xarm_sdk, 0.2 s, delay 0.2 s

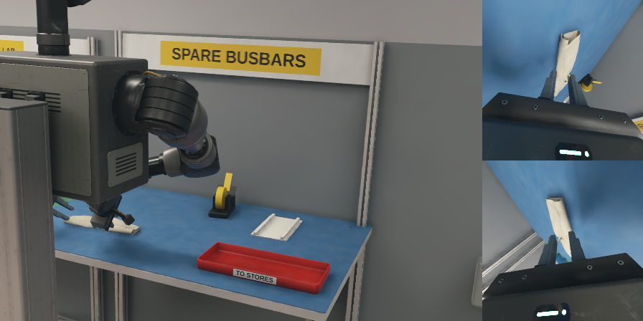R 438 159 942, 72 34 -61, -65 0 -76, 24. L 426 322 939, 71 -34 -62, 66 0 76, 24. Base. Camera -820 -798 1514, 89 38 -23, 40 -92 4
right.set_servo_cartesian([438.0, 158.5, 941.6, -128.7, 12.6, -74.8])
right.set_gripper_position(184)
left.set_servo_cartesian([426.1, 322.1, 939.1, 129.2, 12.8, 74.7])
left.set_gripper_position(183)
base.move(0.0, 0.0, 0.0)

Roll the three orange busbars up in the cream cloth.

right.set_servo_cartesian([473.5, 146.6, 926.3, -131.5, 6.9, -82.5])
left.set_servo_cartesian([461.4, 332.8, 921.5, 131.5, 7.0, 82.1])
base.move(0.1, 0.0, 0.0)
